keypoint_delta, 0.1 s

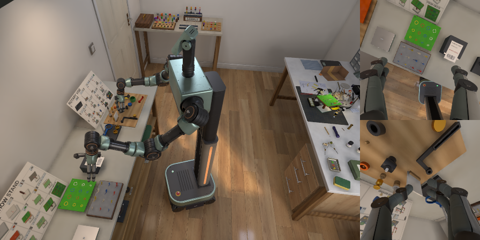R -494 1276 1232, -19 93 -30, 65 -10 -75, 28, tips 0 -23 145, 12 23 147, -12 22 146. L -483 1060 589, -29 96 -7, -24 0 97, 126, tips 0 75 145, 12 -74 147, -12 -74 147. Base. Camera 1384, 0 75 66, 100 0 0

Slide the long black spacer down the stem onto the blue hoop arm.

R517516551493501518493504506t500501500i500500499m500499500 L500500500501500500501499500 B500500500
